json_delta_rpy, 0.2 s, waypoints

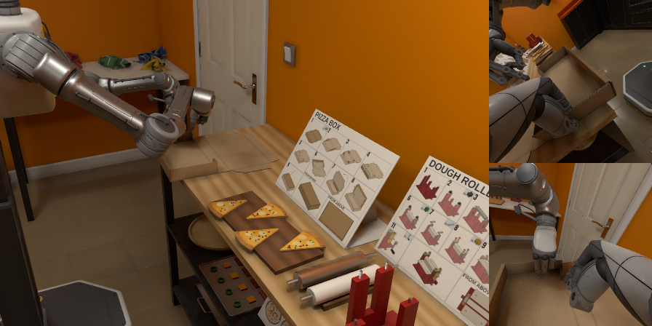R 626 65 111, -21 34 -92, 60 78 15, 0, tips 22 48 87, 19 51 134, 7 47 80, -11 43 71. L 580 184 21, 0 -1 -100, 6 100 -1, 3, tips 16 -36 134, 18 -63 136, 6 -47 80, -11 -44 71. Base. Camera 82 -1601 810, 38 81 -44, 91 -42 0

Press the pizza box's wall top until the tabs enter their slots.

{"right": {"position": {"x": 43.0, "y": -11.0, "z": -18.5}, "rotation": {"roll": 2.1, "pitch": 0.5, "yaw": 5.2}, "thumb": {"thumb_x": 0.2, "thumb_y": 0.7, "thumb_z": 0.2}, "index": {"index_x": -0.8, "index_y": 0.8, "index_z": 0.3}, "middle": {"middle_x": -0.1, "middle_y": -0.2, "middle_z": 0.5}, "ring": {"ring_x": 0.0, "ring_y": 0.0, "ring_z": -0.1}}, "left": {"position": {"x": 0.5, "y": -0.4, "z": -0.6}, "rotation": {"roll": -0.5, "pitch": -0.1, "yaw": -1.1}, "thumb": {"thumb_x": -0.2, "thumb_y": 2.2, "thumb_z": -0.1}, "index": {"index_x": 0.5, "index_y": 5.5, "index_z": -0.1}, "middle": {"middle_x": -0.4, "middle_y": -0.1, "middle_z": 0.5}, "ring": {"ring_x": 0.0, "ring_y": 0.0, "ring_z": 0.7}}, "base": {"forward": -0.1, "left": 0.0, "turn_left": 0.0}}
